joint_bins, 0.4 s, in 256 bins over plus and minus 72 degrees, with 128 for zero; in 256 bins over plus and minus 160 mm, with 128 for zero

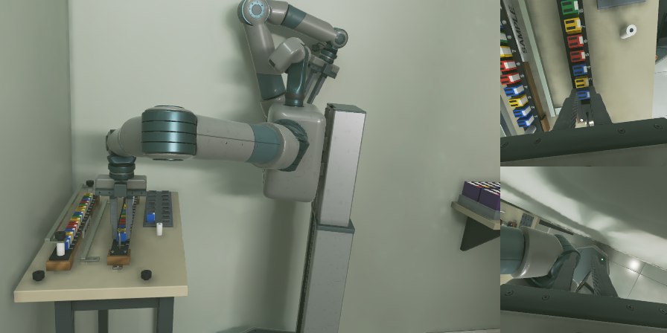R joints 155 -8 16 132 9 92 77, -6 -304 416, 33 -6 -94, -83 -50 -26, 30. L joints 112 59 -120 121 -86 75 -15, 502 330 50, 0 0 -100, -96 -27 0, 24. Torso joints 686. Base. Camera 108 1353 545, 5 -97 -25, -99 -7 9

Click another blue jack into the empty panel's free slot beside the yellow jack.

128 128 128 128 128 128 128 61 127 128 127 128 126 127 128 0 128 128 128 128
